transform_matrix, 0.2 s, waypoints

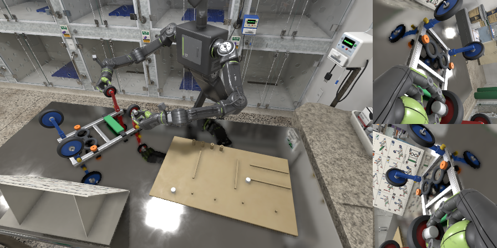R 607 -140 142, 5 100 0, 87 -5 -50, 3, tips 11 34 124, 21 58 124, 6 45 63, -10 43 56, -22 42 51. L 609 131 141, 0 -100 0, -87 0 50, 0, tips 8 -37 122, 25 -57 124, 6 -45 63, -10 -43 56, -22 -41 51. Base. Camera 929 784 725, -52 -51 -69, -71 71 1
right matrix: 0.496 0.866 0.053 0.607 -0.027 -0.046 0.999 -0.140 0.868 -0.497 0.001 0.142; gripper: 0.003; thumb: 0.011 0.034 0.124; index: 0.021 0.058 0.124; middle: 0.006 0.045 0.063; ring: -0.010 0.043 0.056; little: -0.022 0.042 0.051
left matrix: 0.501 -0.866 -0.001 0.609 -0.004 -0.001 -1.000 0.131 0.866 0.501 -0.004 0.141; gripper: 0.000; thumb: 0.008 -0.037 0.122; index: 0.025 -0.057 0.124; middle: 0.006 -0.045 0.063; ring: -0.010 -0.043 0.056; little: -0.022 -0.041 0.051
base: 0.000 0.000 0.000

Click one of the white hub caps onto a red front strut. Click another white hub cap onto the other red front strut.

right matrix: 0.497 0.866 0.053 0.606 -0.027 -0.045 0.999 -0.133 0.867 -0.498 0.001 0.143; gripper: 0.000; thumb: 0.020 0.056 0.115; index: 0.020 0.038 0.115; middle: 0.006 0.044 0.063
left matrix: 0.500 -0.866 -0.007 0.608 -0.005 0.005 -1.000 0.125 0.866 0.500 -0.002 0.142; thumb: 0.021 -0.057 0.115; index: 0.020 -0.036 0.115; middle: 0.006 -0.045 0.062; little: -0.021 -0.041 0.051
